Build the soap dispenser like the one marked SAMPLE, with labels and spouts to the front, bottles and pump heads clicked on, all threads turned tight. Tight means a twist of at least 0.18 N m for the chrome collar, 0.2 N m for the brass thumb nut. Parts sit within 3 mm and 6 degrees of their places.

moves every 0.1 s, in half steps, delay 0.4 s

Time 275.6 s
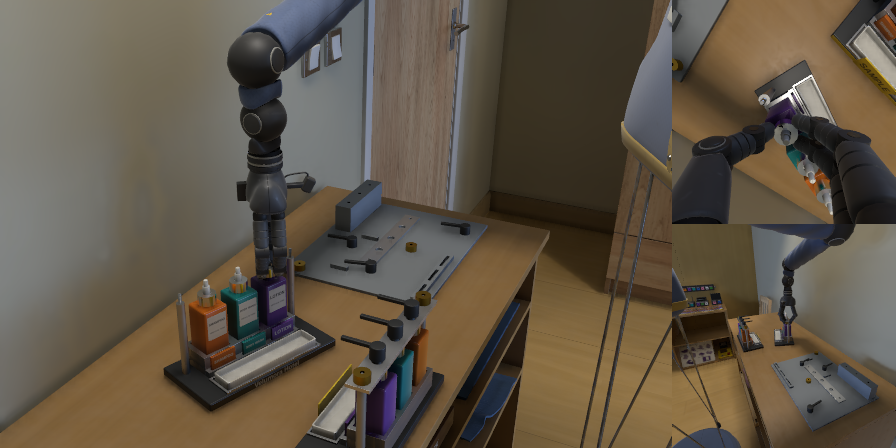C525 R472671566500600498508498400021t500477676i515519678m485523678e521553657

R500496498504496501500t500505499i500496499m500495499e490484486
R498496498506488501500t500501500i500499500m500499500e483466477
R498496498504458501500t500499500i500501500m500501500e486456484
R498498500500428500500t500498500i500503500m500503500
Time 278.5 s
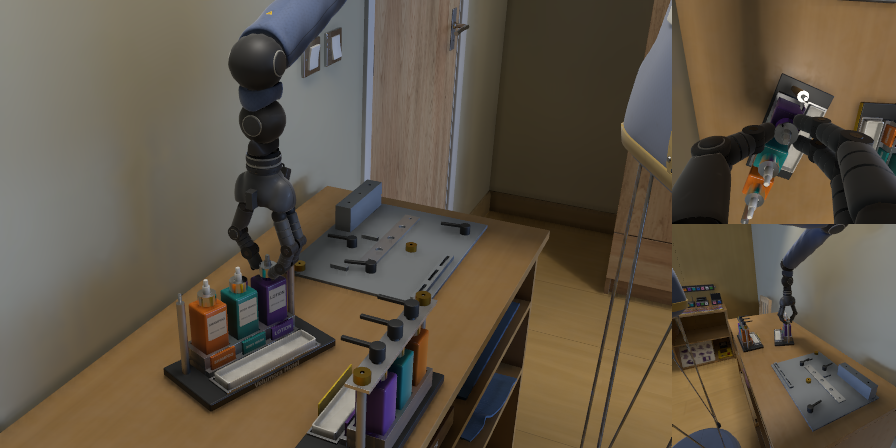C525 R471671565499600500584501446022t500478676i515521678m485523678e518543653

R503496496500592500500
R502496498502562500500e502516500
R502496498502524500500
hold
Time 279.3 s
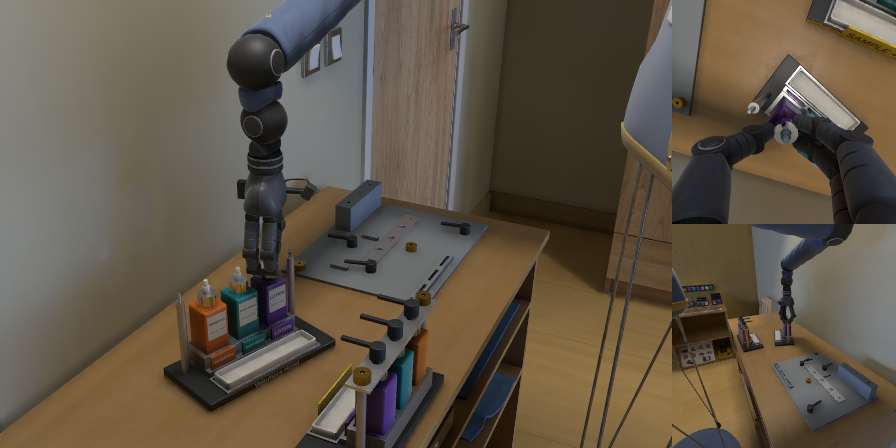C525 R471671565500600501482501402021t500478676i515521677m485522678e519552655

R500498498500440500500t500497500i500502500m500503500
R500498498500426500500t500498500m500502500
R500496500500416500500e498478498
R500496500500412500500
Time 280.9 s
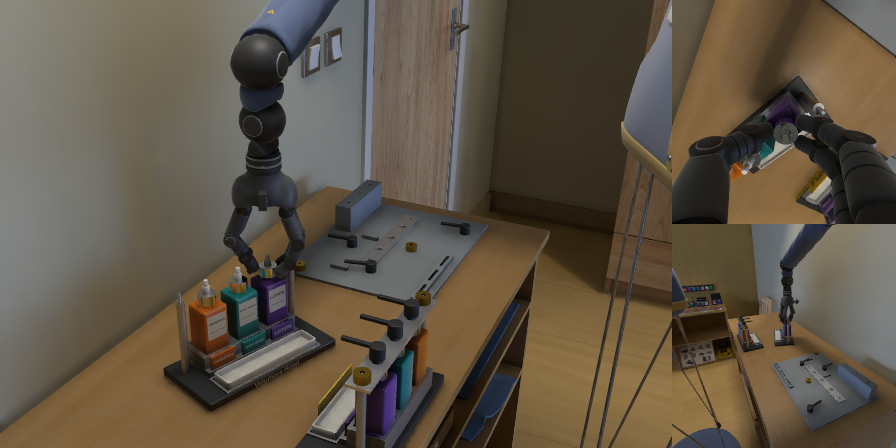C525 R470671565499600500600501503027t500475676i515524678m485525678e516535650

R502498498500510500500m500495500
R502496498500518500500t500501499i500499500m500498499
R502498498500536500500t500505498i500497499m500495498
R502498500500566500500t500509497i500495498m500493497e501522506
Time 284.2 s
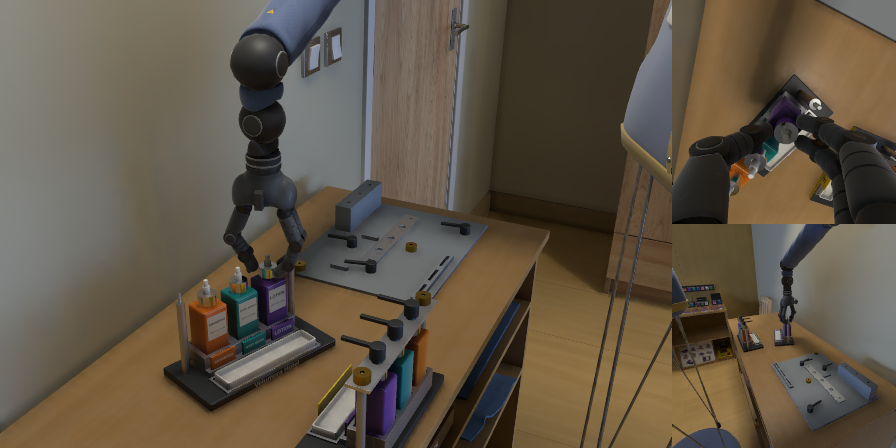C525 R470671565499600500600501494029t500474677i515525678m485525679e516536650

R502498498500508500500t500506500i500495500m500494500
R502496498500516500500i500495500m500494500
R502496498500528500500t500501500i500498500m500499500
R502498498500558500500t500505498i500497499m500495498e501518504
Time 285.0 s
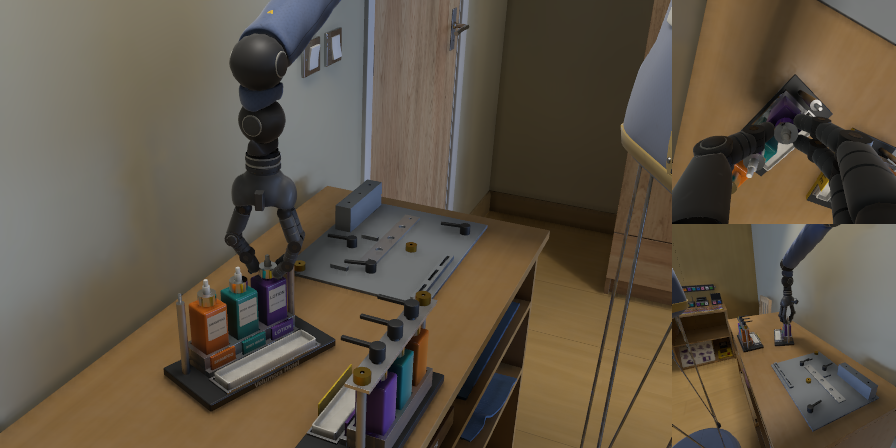C525 R470671565499600499599500484023t500477678i515522679m485523679e516537651

R504496499500598500500e507526509
R504498499500598500500
R505496497500596500500
R505496497500584500500e504526503
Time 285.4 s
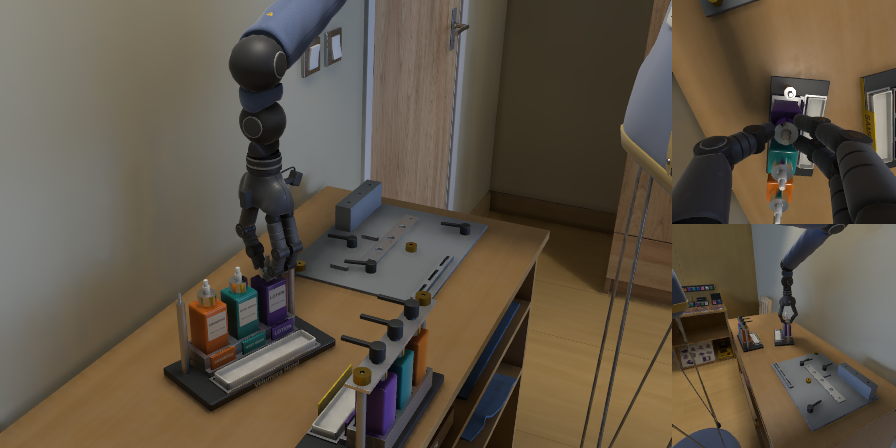C525 R471672565499600500564500423021t500478677i515521678m485522679e517542653

R502496498500550500500
hold
hold
Ri500493498
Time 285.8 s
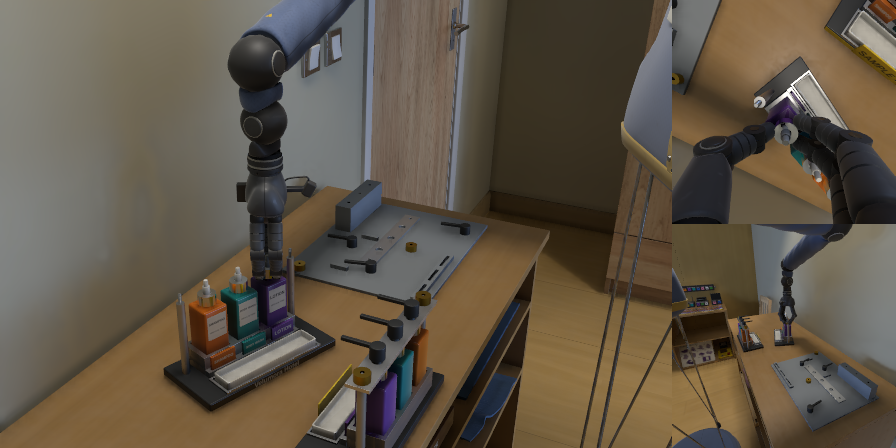C525 R471672565500600500496500400021t500478677i515521678m485522678e519548654

R502496498502496500500t500505498i500497499m500496499
R502496498502488500500t500499500i500501500m500501500
R500496498500458502500t500498500i500501500m500502500
R500496498500424502500t500497500i500503500m500503500e498482500
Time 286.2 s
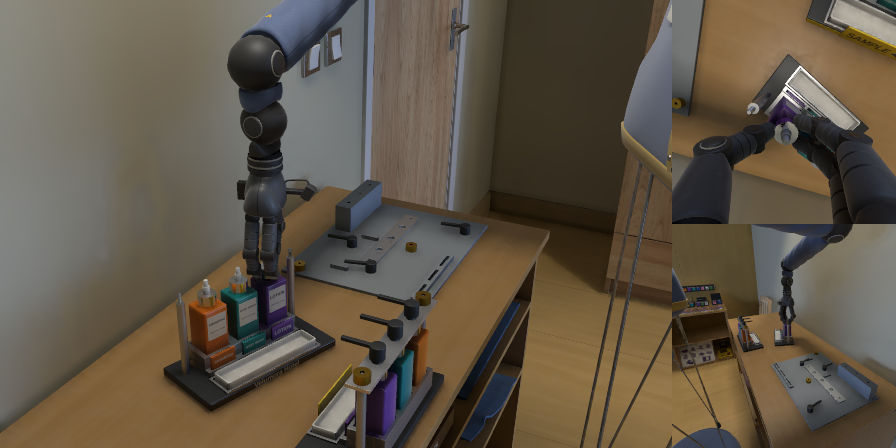C525 R471672565500600500482500402021t500478677i515521678m485522678e519550655

R500496498500410500500t500497500i500503500m500503500
R500496498500410500500
R500498498500410500500i500501500e495476493
R500498498500410500500
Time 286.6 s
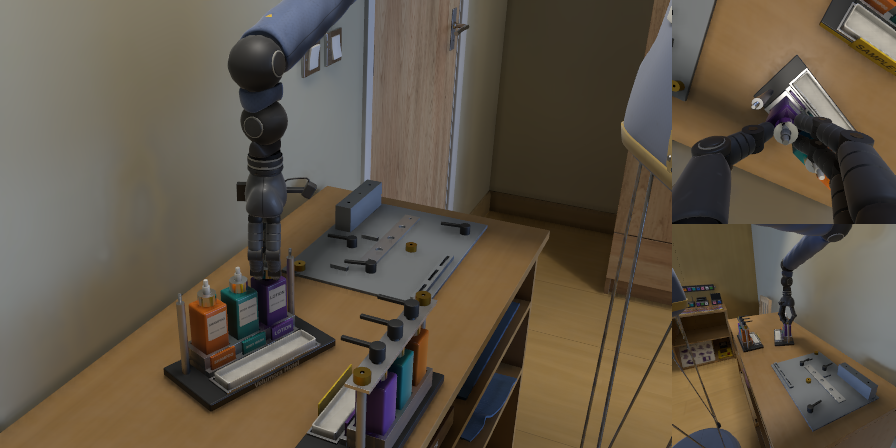C525 R471672566499600501505501400025t500476677i515523678m485523679e519549654

R501496496500410500500
R503496496500408500500e494476489
R502496498500408500500
R501496496500416500500
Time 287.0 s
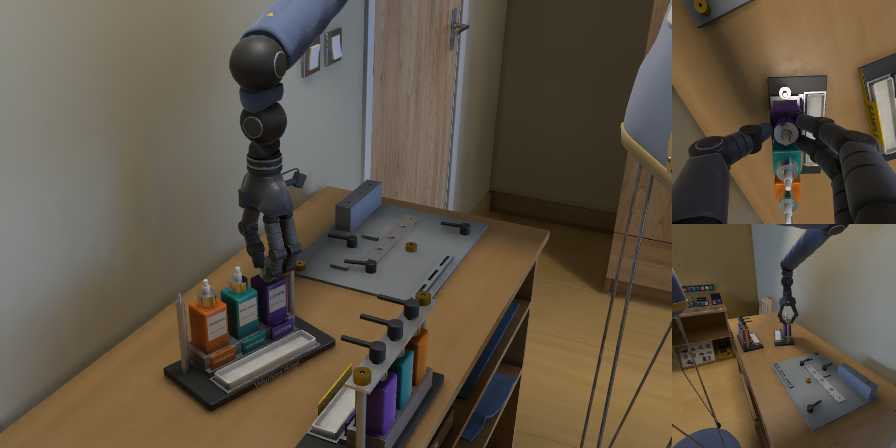C525 R471672565499600500568501427030t500473677i515525678m485526679e518543653

R503496496500448500500
hold
hold
hold
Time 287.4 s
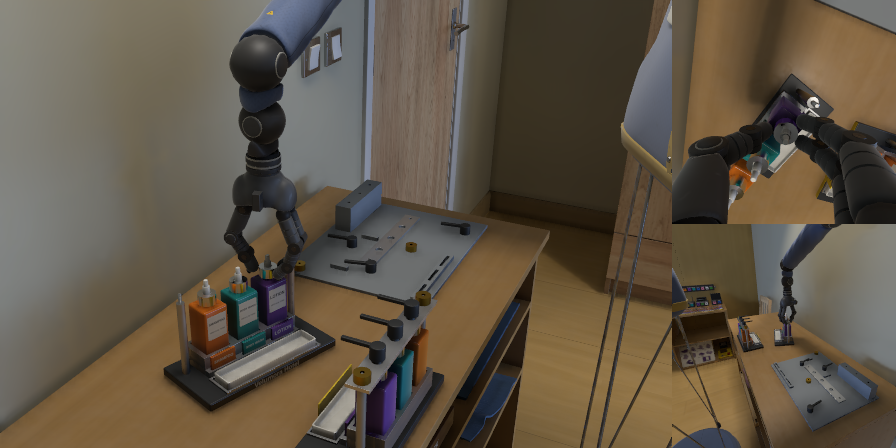C525 R470671565500600500599500488030t500473677i515525678m485526679e516537651

R502498498500504502500t500506500i500495500m500493500
R502498498500508502500
R502496498500514500500t500506500i500495500m500493500
R502496498500528500500t500502499i500499500m500497499
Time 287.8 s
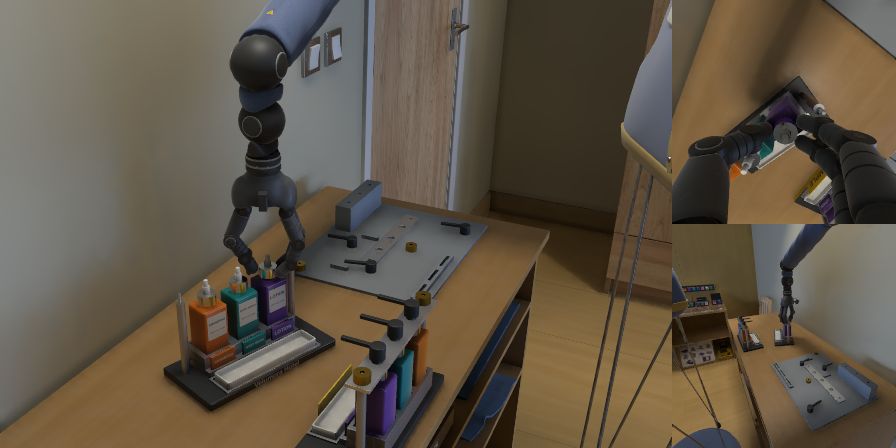C525 R470671565500600499600500503030t500473677i515525678m485526679e516536650

R502498498500558500500t500506498i500497499m500494498e500516502
R502498500500584500500t500509496i500494497m500492496
R502496500500594500500t500512495i500492497m500490496
R504496501500598500500t500511496e503530505
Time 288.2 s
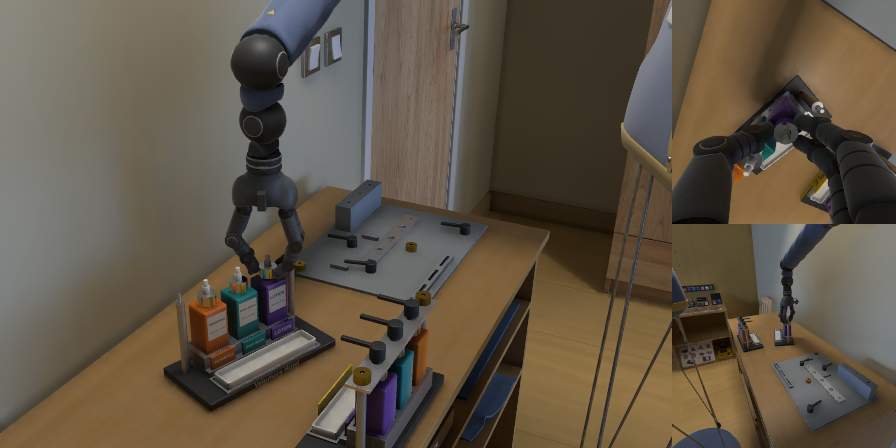C525 R470671565499600499600501494023t500477678i515522679m485522680e516536651

R504496499500598500500
R504496499500596500500
R504496499500598500500e503528505
R505496497500596500500
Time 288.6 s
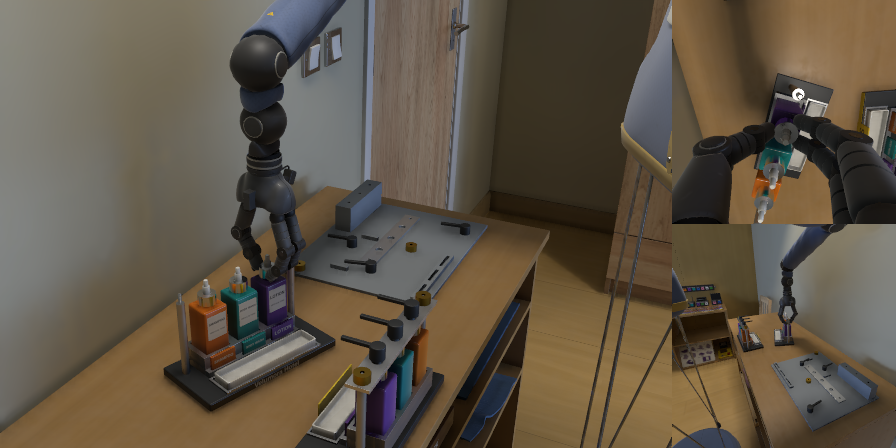C525 R471672565499600500577501436021t500478676i515521678m485522679e517541653

R505494497500584500500
R503496496500550500500
hold
hold
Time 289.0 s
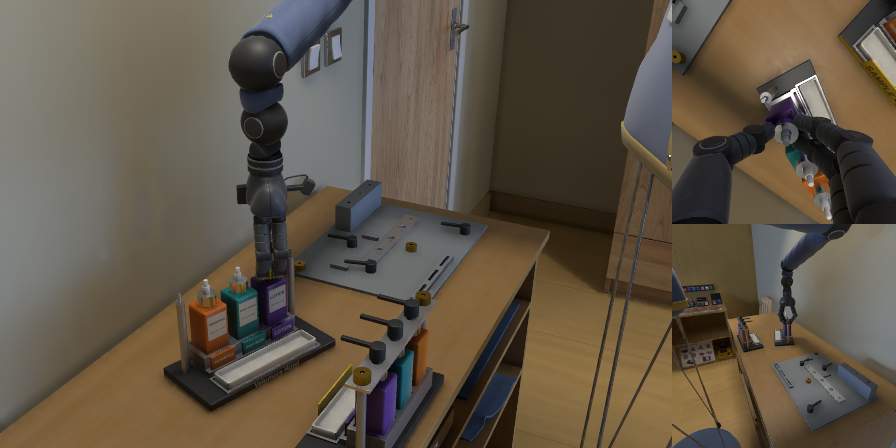C525 R471672566499600500513500401021t500478677i515521678m485521678e518547654

R502496498t500510497i500493498m500491497
R502496498500496500500t500505499i500497499m500496499
R502496498500488500500t500499500i500501500m500501500
R502496498500458500500t500499500i500502500m500502500e497490495
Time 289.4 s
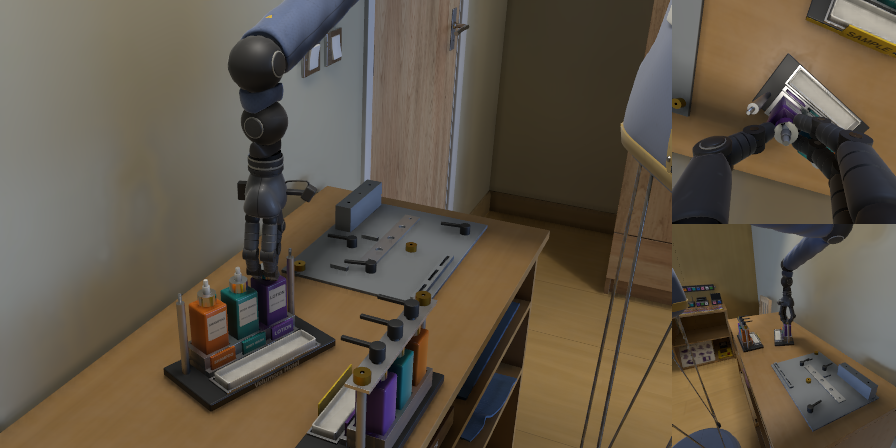C525 R471672565499600500482500402021t500478677i515521678m485521678e519550655

R500496498500426500500t500497500i500503500m500503500
R500496498500412500500i500503500m500503500e493478491
R500496498500408500500i500502500
R500496498500408500500
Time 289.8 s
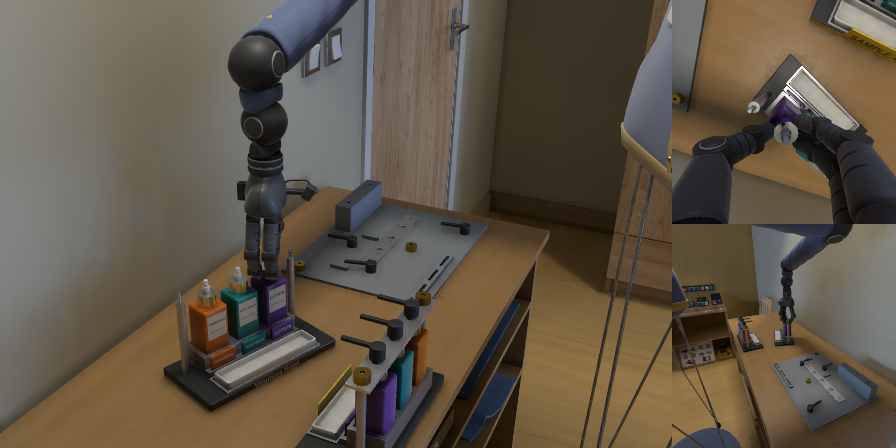C525 R471672565499600500490500400024t500476677i515522678m485522679e519550655

R500498498500408502500e497476495
R500496498500410502500m500500499
R502496498500410500500
R503496496500408500500e494476489
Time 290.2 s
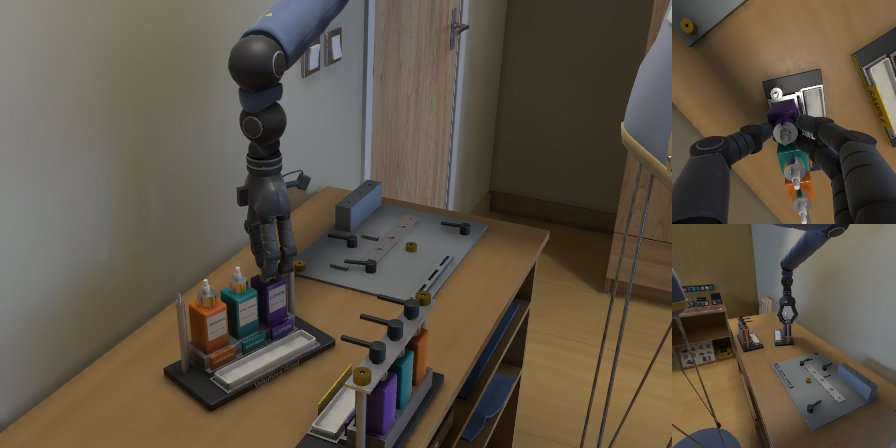C525 R471672565500600500555500416029t500474677i515525678m485526679e518545653

R501498496500416500500
R501496496500448500500
R502496498500482500500
hold
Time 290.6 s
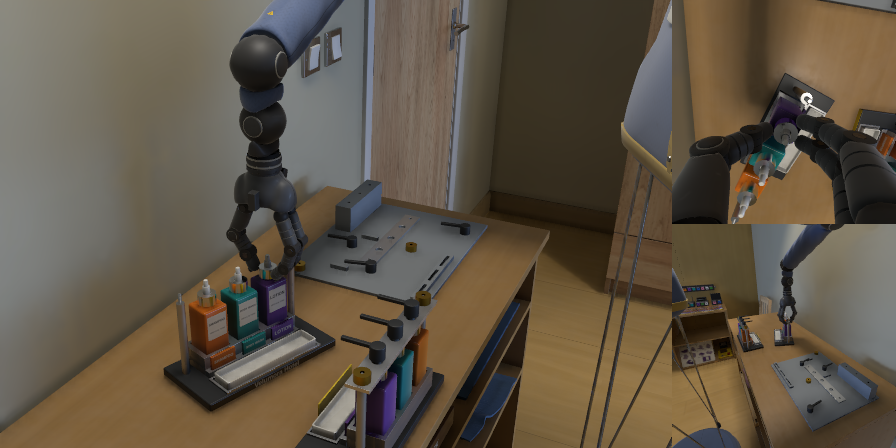C525 R471672565499600500596501471029t500474677i515525678m485525678e517539652

hold
R503498496500504500500t500506499i500496500m500496500
R503498496500508500500i500495500
R502498498500516500500t500506500i500495500m500496500
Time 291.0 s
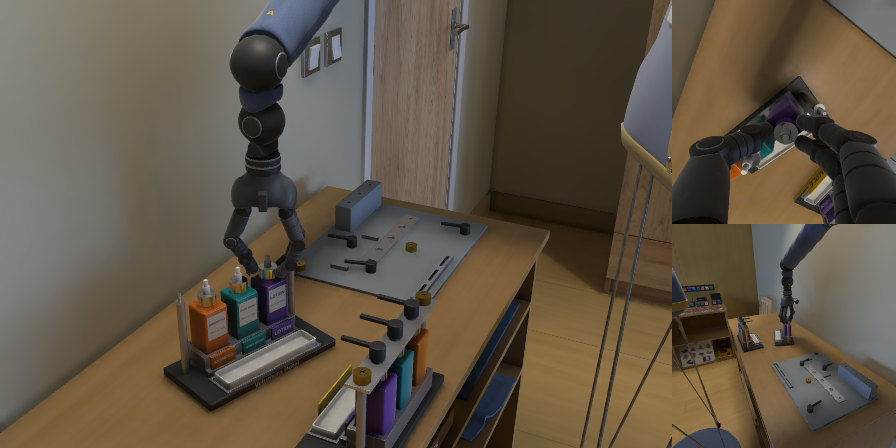C525 R470671565500600499600501503029t500474677i515525678m485526678e516535650

R504498499502528500500t500501500i500499500m500499500
R504498499502556500500t500504498i500497499m500497499
R504498501500584500500t500508497i500495498m500494498e503526507
R504498501500596500500t500511496i500493498m500493498
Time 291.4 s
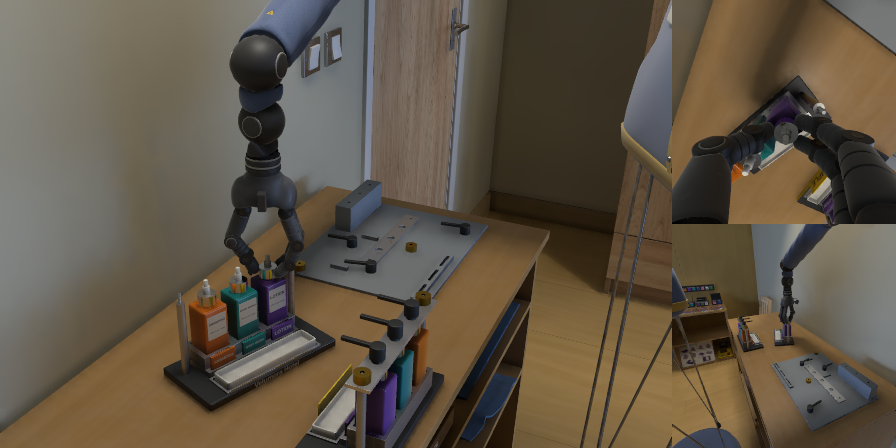C525 R470672565500600499600500499024t500477677i515523678m485524678e516536650

R504498501500596502500m500493498
R504496499500598500500t500511496i500493498m500492498e506528511
R504498499500600500500
R505496497500598500500
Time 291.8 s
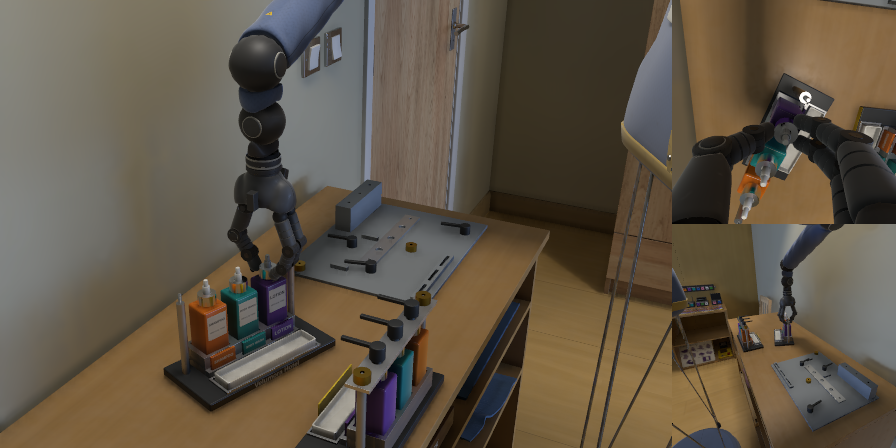C525 R471672565500600500587500451022t500478677i515522678m485523678e517539651

R505496497500594500500e505526505
R505498497500584500500
R503496496500550500500
R502496498500516500500
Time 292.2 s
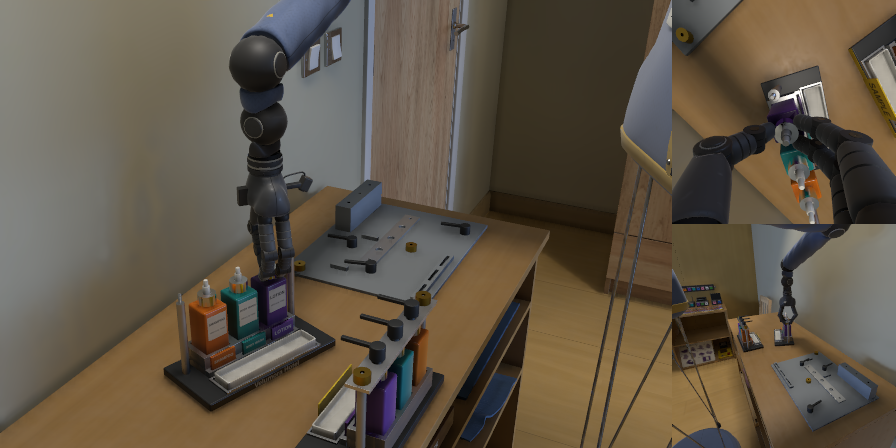C525 R471672566499600500531500405021t500478676i515521678m485522678e518546654

hold
hold
R502496498502496500500t500507497i500495498m500495498
R502496498502488500500t500502500i500499500m500499500
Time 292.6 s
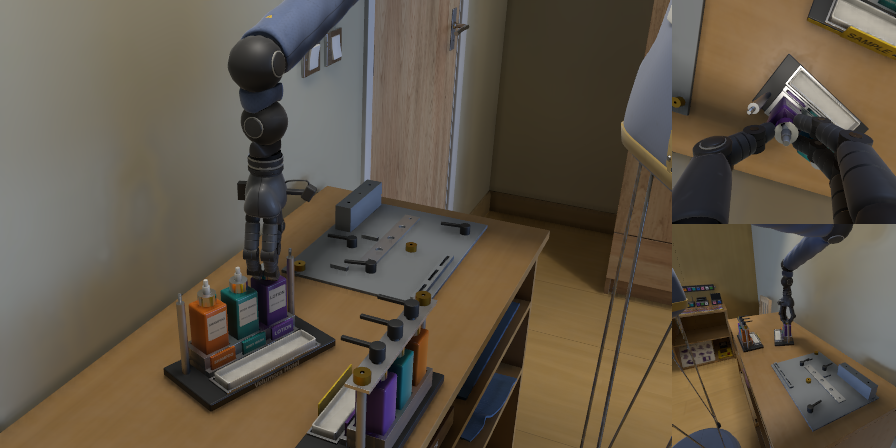C525 R471672566500600500482500402021t500478676i515521678m485522678e519550655

R500496498500458500500t500499500i500501500m500501500
R500496498500426500500t500498500i500502500m500502500e496478497
R500498498500410500500t500497500i500503500m500503500
R500496498500408500500
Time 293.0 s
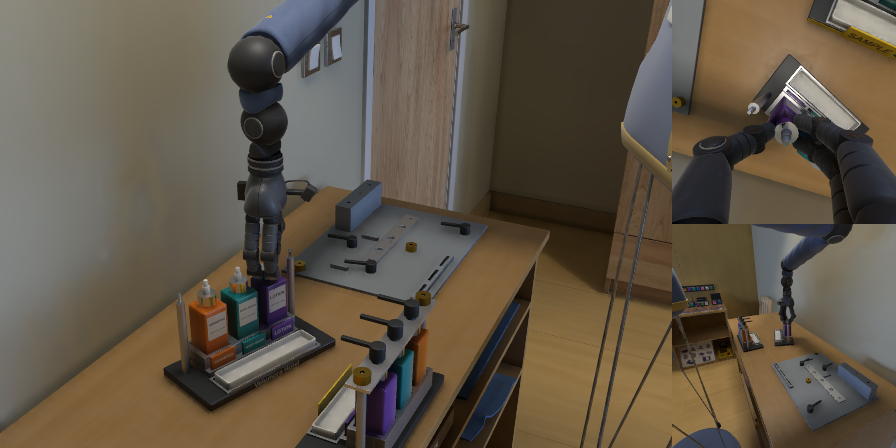C525 R471672566500600501484501401022t500478676i515522678m485522678e519550654

R500496498500408500500
R500496498500410502500e495478493
R500496498500408502500
R501496496500410500500m500499500
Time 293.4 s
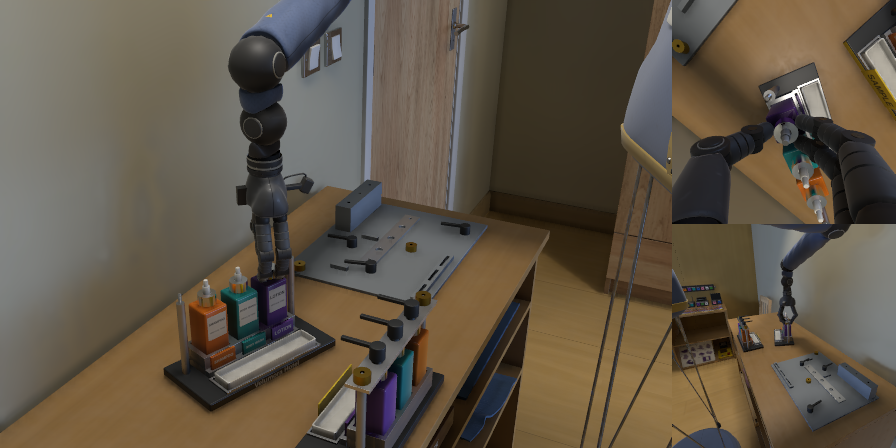C525 R471672565500600500539500408027t500475677i515524678m485525678e518546653

R503496496500410500500e492472487
R503498496500416500500t500499500
R501496496500446500500
hold
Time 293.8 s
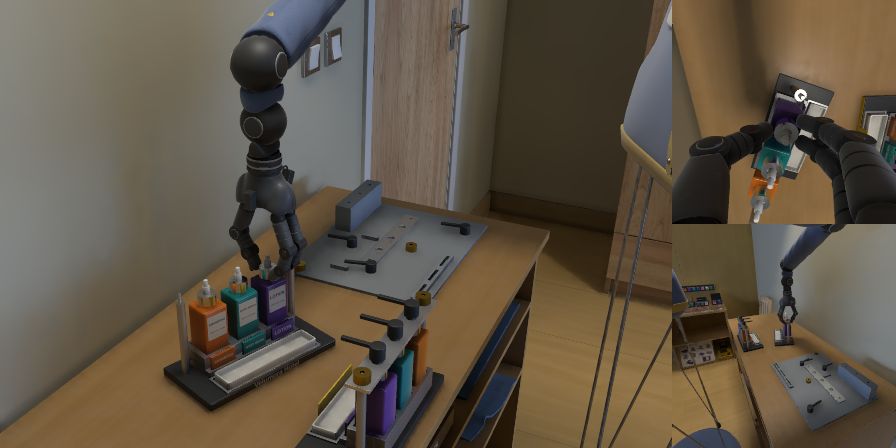C525 R470672565499600500589501455029t500474677i515525678m485526678e517541652

hold
hold
R504498499500504500500t500506500i500494500m500494500
R504498499500508500500
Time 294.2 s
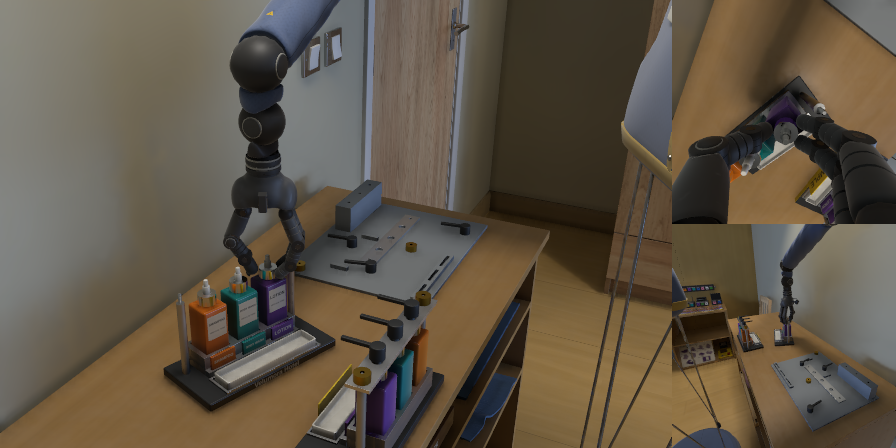C525 R470672565499600500600501503029t500473677i515525678m485525678e516536650

R502496498500516500500t500506500m500494500
R502496498500528500500t500502499i500499499m500498499
R502498498502556500500t500506498i500496499m500495498
R502498500502584500500t500510496i500493497m500492497e503524505
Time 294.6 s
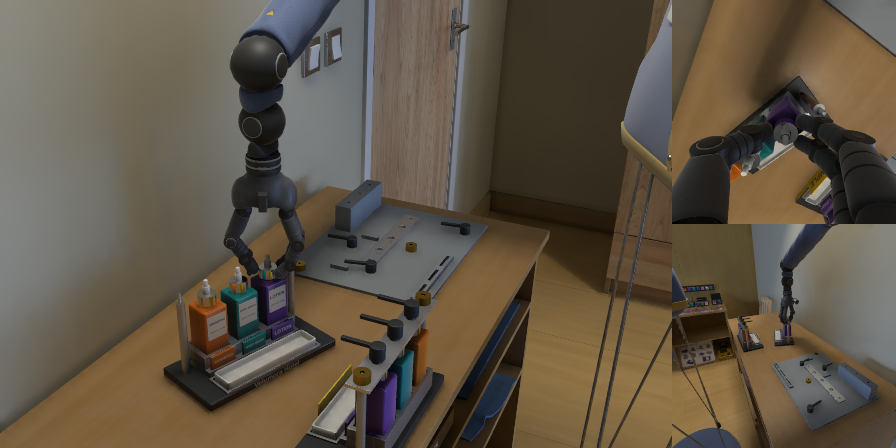C525 R471672565500600499600500501025t500476677i515523678m485523679e516536650

R502498500500594500500t500511496i500492497m500491497
R504498499500598502500
R504496501500598500500e505528509
R504496499500598500500
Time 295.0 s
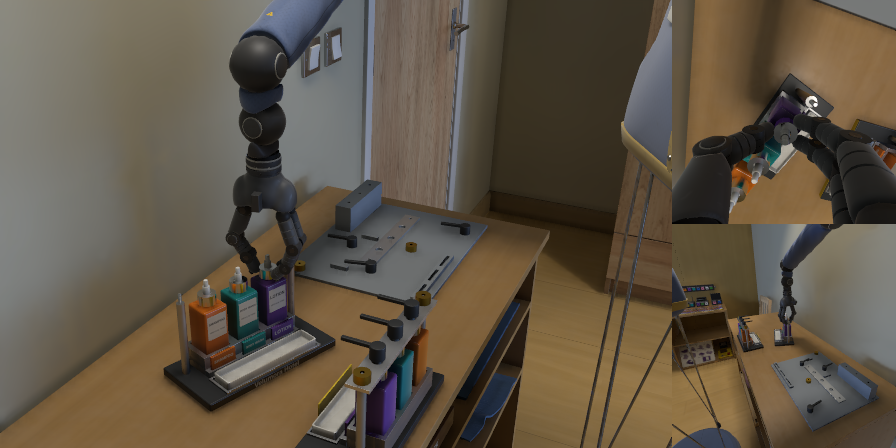C525 R471672565500600500595500468022t500477677i515521678m485522679e516538651

R504496499500596500500
R505496497500594500500
R505496497500584500500e504522503
R502496498500550500500
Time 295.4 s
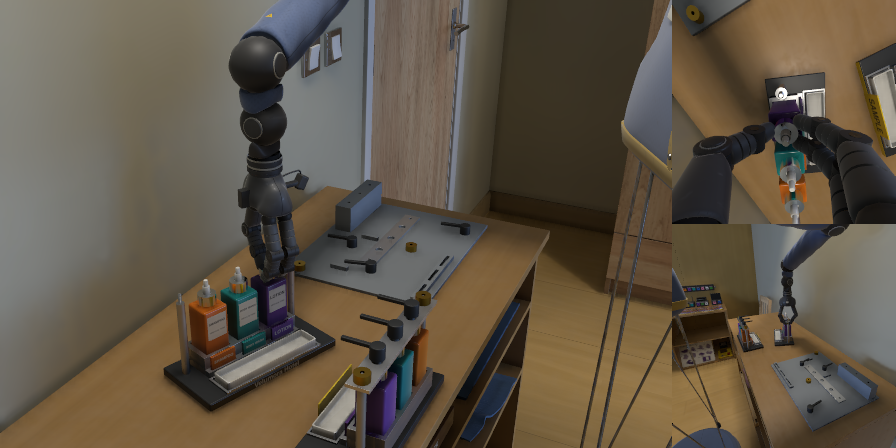C525 R471672566499600500547500412021t500478677i515521678m485522678e518544653

R502496498
hold
hold
R502496498502496500500t500507498i500495499m500494498
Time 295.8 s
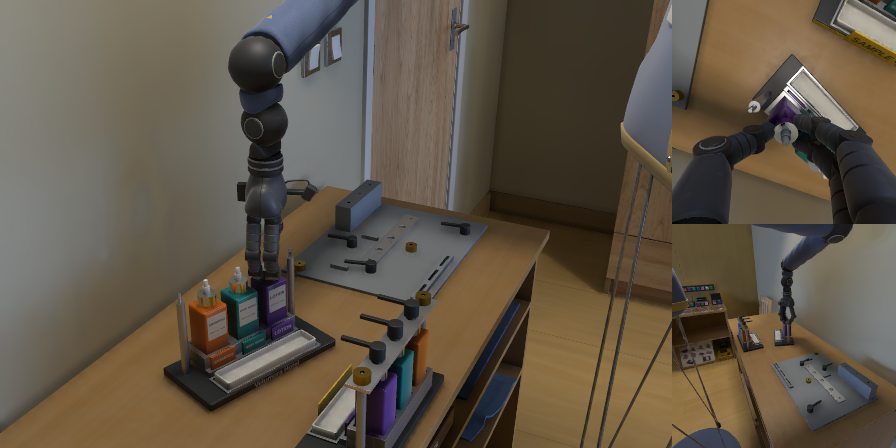C525 R471672565499600500485500401021t500478677i515521678m485522678e519550655

R502496498502488500500t500502499i500498499m500498499
R500496498500458500500t500499500i500501500m500501500
R500496498500424500500t500498500i500502500m500502500
R500496498500412500500t500497500i500503500m500503500e495480493
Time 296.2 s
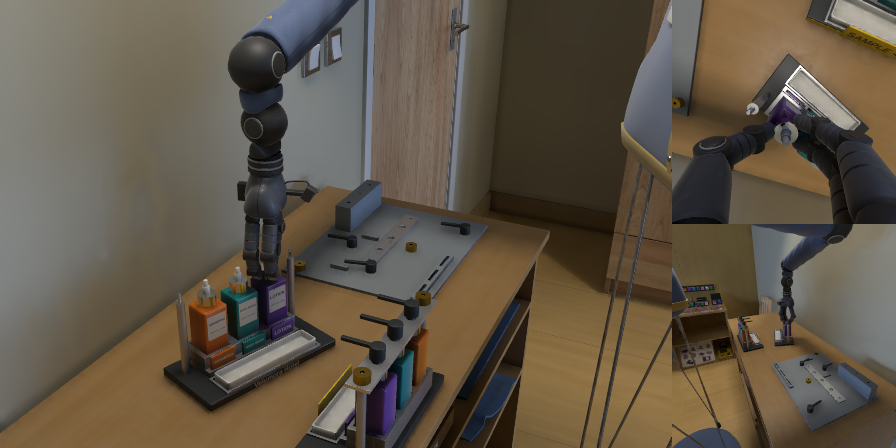C525 R471672565500600500483500402021t500478677i515521678m485522678e519550655

R500496498500410500500m500503500
R500496498500408500500e495476493
R502498498500408500500
R500496498500408502500e495478493
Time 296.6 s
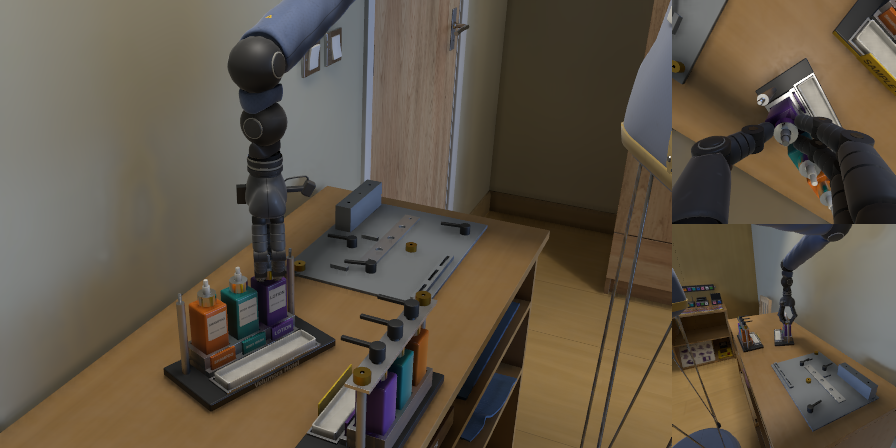C525 R471672565500600501523501403025t500475677i515523678m485524679e519548654

R501498496500410500500m500499500
R501496496500408500500
R503496496500416500500e492472489
R502496498500448500500
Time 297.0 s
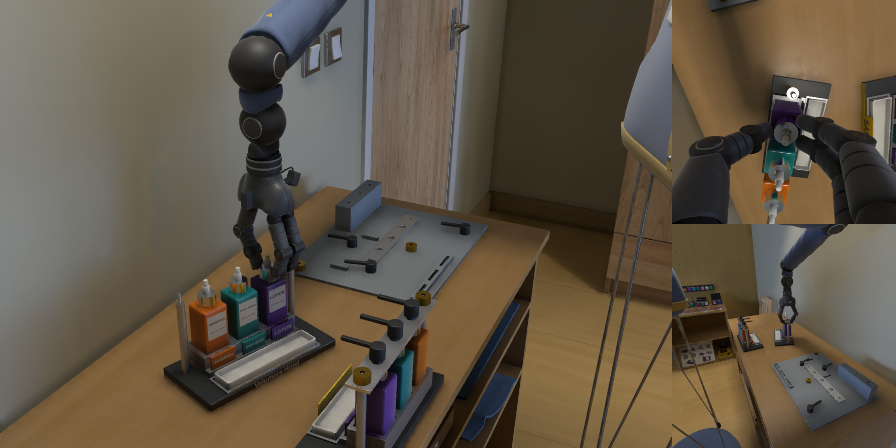C525 R471672565499600500580501440029t500474677i515525678m485526679e517542652

hold
R504498499500498500500
hold
R502498498t500505500i500496500m500495500
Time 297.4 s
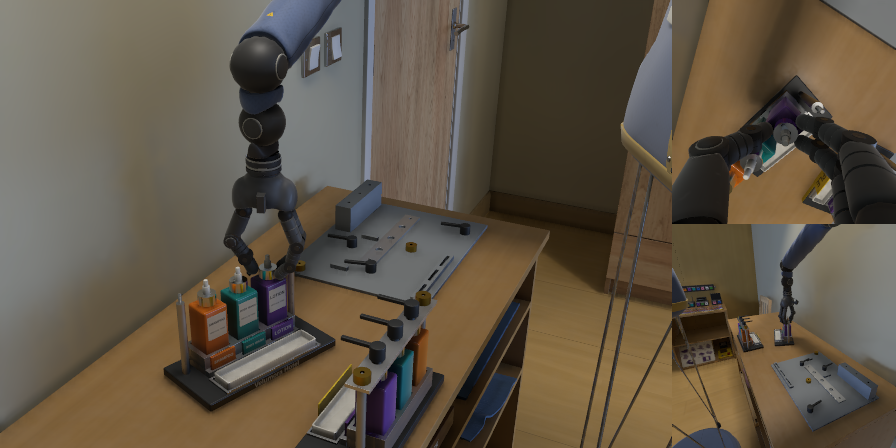C525 R470672565499600500600501499029t500474677i515525678m485525679e516537650

R502498498500504500500t500506500i500495500m500494500
R502498498500508500500t500506500i500495500m500494500
R502496498500514500500t500502499i500499500m500498499
R502498498500528500500t500505498i500497499m500495498
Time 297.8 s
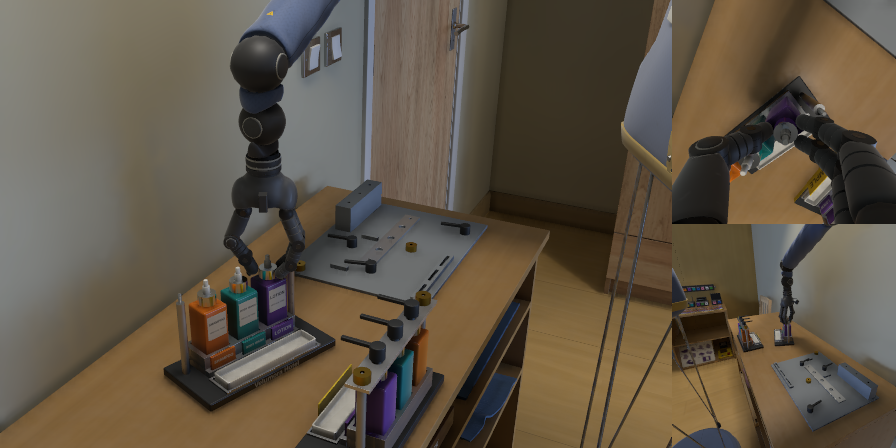C525 R470672565499600500600501503029t500474677i515525678m485525679e516535650

R502498498500558500500t500509497i500495498m500492497
R502498500500584500500t500511496i500493497m500490497
R504498501502594500500m500491497e505530507
R504496499502598500500t500511496i500492498m500490497
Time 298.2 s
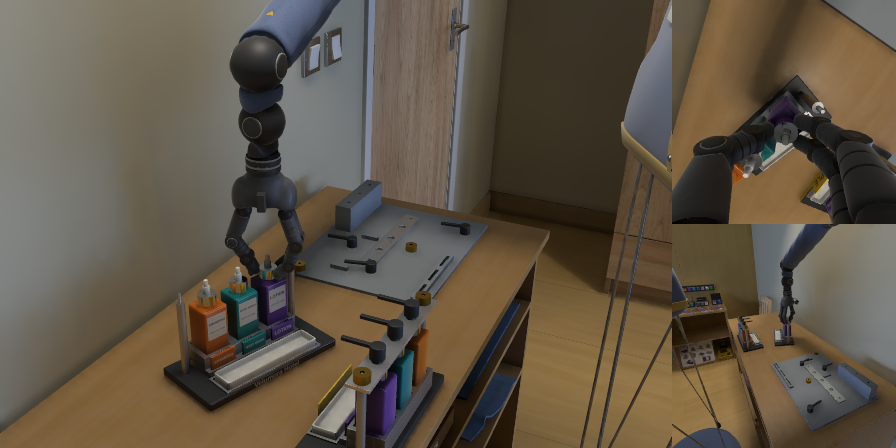C525 R470672565500600500600500494023t500477677i515522679m485523679e516536650

R504498499500598500500e503528505
R504496499500596502500
R504496499500598500500
R504496499500594500500e504528503
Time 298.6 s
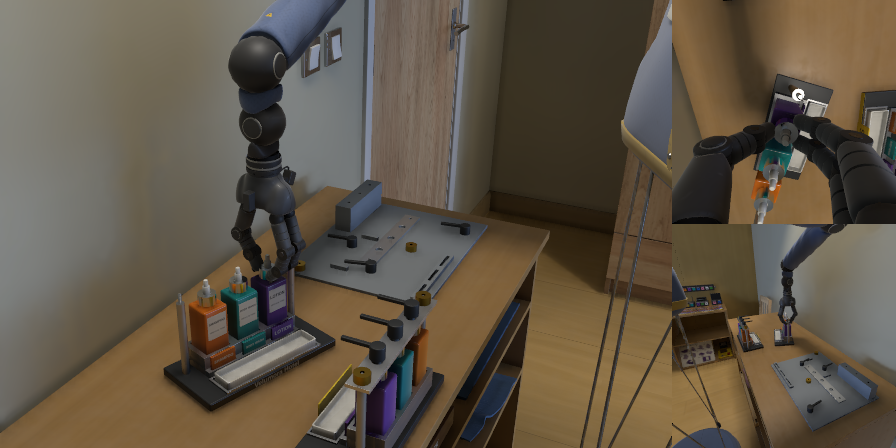C525 R471672565500600500577501436021t500478677i515521678m485522679e517542652

R505496497500584500500
R503496496500550500500
R502496498
R502496498502502500500
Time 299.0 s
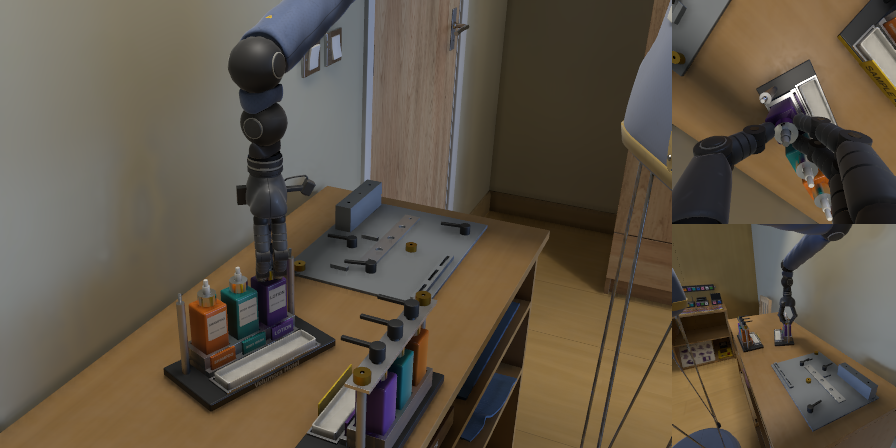C525 R471672566500600500513500401021t500478677i515521678m485522679e519548654

R502496498500500500500
hold
hold
hold
